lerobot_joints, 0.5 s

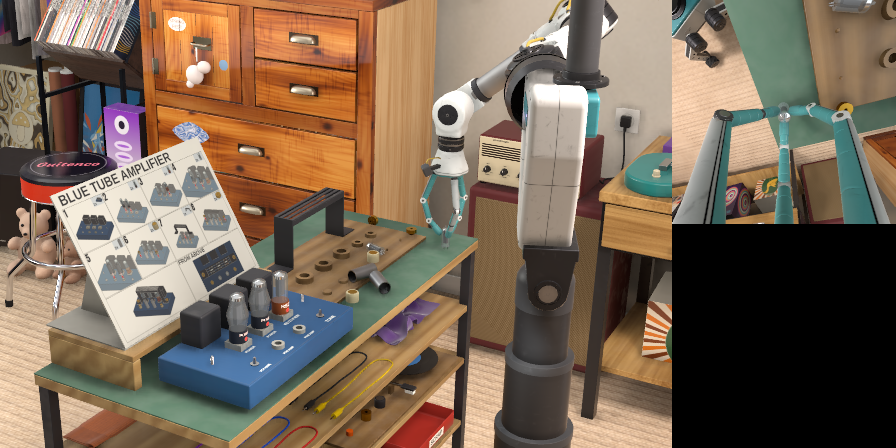R joints 62 113 -103 99 -85 50 -128, 186 -624 47, 1 0 -100, 36 -93 1, 15, tips 0 -13 199, 13 8 199, -11 7 199. Torso joints 487. Base. Camera 149 1747 992, 12 -92 -37, -99 -13 1
{"j1.pos": 61.8, "j2.pos": 112.9, "j3.pos": -102.7, "j4.pos": 99.4, "j5.pos": -84.6, "j6.pos": 49.6, "j7.pos": -127.8, "grip.pos": 8, "thumb_x.pos": 0.0, "thumb_y.pos": -13.2, "thumb_z.pos": 198.7, "index_x.pos": 12.5, "index_y.pos": 7.8, "index_z.pos": 199.2, "middle_x.pos": -11.5, "middle_y.pos": 7.0, "middle_z.pos": 199.1, "t1.pos": 487.0, "forward.pos": 0.0, "left.pos": 0.0, "turn_left.pos": 0.0}

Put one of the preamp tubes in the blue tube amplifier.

{"j1.pos": 61.0, "j2.pos": 111.0, "j3.pos": -92.5, "j4.pos": 113.7, "j5.pos": -93.3, "j6.pos": 58.1, "j7.pos": -105.2, "grip.pos": 0, "thumb_x.pos": 0.0, "thumb_y.pos": 0.3, "thumb_z.pos": 194.0, "index_x.pos": -5.1, "index_y.pos": -2.3, "index_z.pos": 191.5, "middle_x.pos": 6.2, "middle_y.pos": -3.9, "middle_z.pos": 191.4, "t1.pos": 488.3, "forward.pos": 0.1, "left.pos": 0.1, "turn_left.pos": 0.0}
